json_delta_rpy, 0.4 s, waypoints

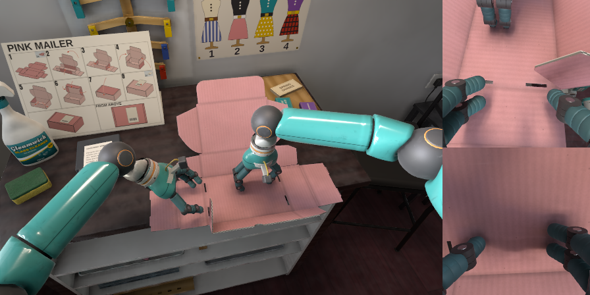R 541 -24 19, 0 1 -100, 4 100 1, 64, tips 0 -42 146, 12 40 147, -12 40 146. L 514 148 49, -3 -65 -76, -100 3 2, 65, tips 0 42 146, 12 -40 146, -12 -40 147. Base. Camera 139 172 662, 64 -15 -75, -21 -98 1

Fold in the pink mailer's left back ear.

{"right": {"position": {"x": -0.8, "y": -1.7, "z": -8.9}, "rotation": {"roll": -0.9, "pitch": 0.3, "yaw": 0.0}, "thumb": {"thumb_x": 0.0, "thumb_y": -0.2, "thumb_z": 0.2}, "index": {"index_x": 0.0, "index_y": 2.3, "index_z": 1.3}, "middle": {"middle_x": 0.0, "middle_y": -1.4, "middle_z": 0.1}}, "left": {"position": {"x": 45.9, "y": 27.5, "z": 17.4}, "rotation": {"roll": -2.8, "pitch": 7.8, "yaw": 12.1}, "grip": 0.52, "thumb": {"thumb_x": 0.0, "thumb_y": 0.1, "thumb_z": 0.0}, "index": {"index_x": 0.0, "index_y": -0.3, "index_z": 0.0}, "middle": {"middle_x": 0.0, "middle_y": -0.6, "middle_z": 0.0}}}
